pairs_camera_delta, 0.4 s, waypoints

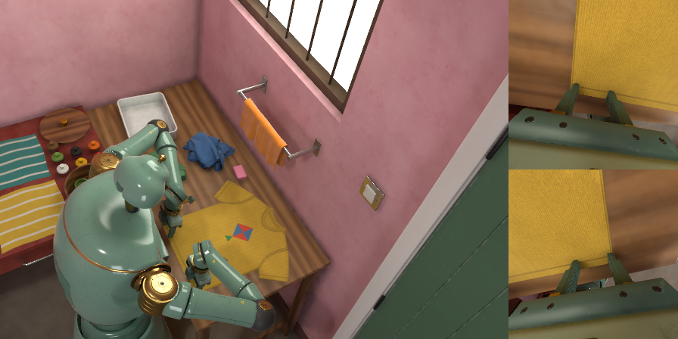R -218 414 1777, -25 66 71, 46 73 -51, 51. L -336 231 1908, -26 66 70, 44 73 -53, 51. Base. Camera 1672, 12 -63 -77

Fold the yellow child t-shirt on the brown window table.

R: position x=-2 y=+4 z=+3 | L: position x=-2 y=+3 z=+3 | base forward=+0 left=+0 turn_left=+0.0
